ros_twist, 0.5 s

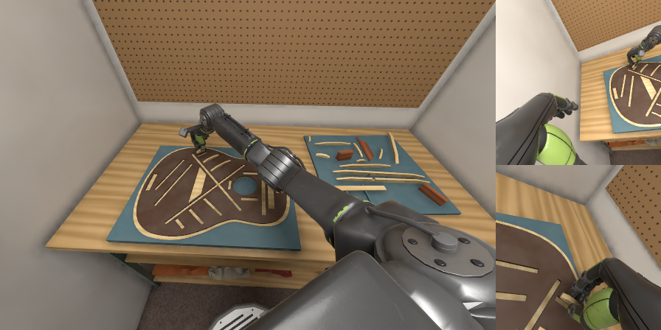R 714 -151 920, 0 0 -100, 97 25 1, 4, tips 15 36 124, 23 56 125, 6 55 125, -10 42 57, -22 41 52. L 390 284 1287, -5 -16 -99, -99 17 2, 96, tips 15 12 123, 21 -106 124, 4 -106 125, -13 -107 122, -28 -104 102. Base. Head -29 46. Camera 93 -38 1433, 61 -34 -72, -48 -88 0

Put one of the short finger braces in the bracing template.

right_twist: {linear: {x: 0.001, y: 0.000, z: -0.004}, angular: {x: 0.00, y: 0.00, z: 0.00}}
right_gripper: {position: 0.000}
right_thumb: {thumb_x: 0.000, thumb_y: 0.000, thumb_z: 0.000}
right_index: {index_x: 0.000, index_y: 0.000, index_z: 0.000}
right_middle: {middle_x: 0.000, middle_y: 0.000, middle_z: 0.000}
right_ring: {ring_x: 0.000, ring_y: 0.000, ring_z: 0.000}
right_little: {little_x: 0.000, little_y: 0.000, little_z: 0.000}
left_twist: {linear: {x: 0.000, y: 0.000, z: 0.000}, angular: {x: 0.00, y: 0.00, z: 0.00}}
left_gripper: {position: 0.096}
left_thumb: {thumb_x: 0.000, thumb_y: 0.000, thumb_z: 0.000}
left_index: {index_x: 0.000, index_y: 0.000, index_z: 0.000}
left_middle: {middle_x: 0.000, middle_y: 0.000, middle_z: 0.000}
left_ring: {ring_x: 0.000, ring_y: 0.000, ring_z: 0.000}
left_little: {little_x: 0.000, little_y: 0.000, little_z: 0.000}
cmd_vel: {linear: {x: 0.000, y: 0.000}, angular: {z: 0.000}}
head: {pan: 0.00, tilt: 0.00}
